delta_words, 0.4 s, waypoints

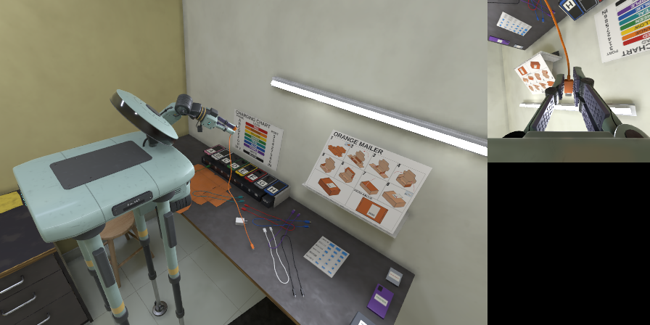R -23 520 1076, 84 51 19, -14 -15 98, 15. Base. Camera 1808, 4 55 84, 100 -8 0

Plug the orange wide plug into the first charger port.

R right 2 up 120 tipnear 4 ccw 2 tipright 19 close 15 B500500500
